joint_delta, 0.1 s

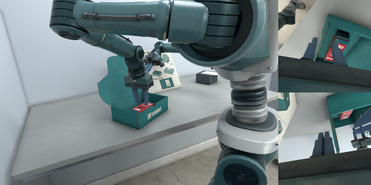R joints 50 47 -39 63 111 -87 -81, 537 -279 167, 4 80 -60, -100 7 4, 3. L joints 99 25 -117 115 87 -56 -1, 367 35 124, 1 -17 -99, 100 0 1, 35. Torso joints 493. Base. Camera -53 646 421, 54 -77 -33, -83 -56 -7

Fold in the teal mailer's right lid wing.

R497496501497498506496504 L480466500474514493455500 B500500500
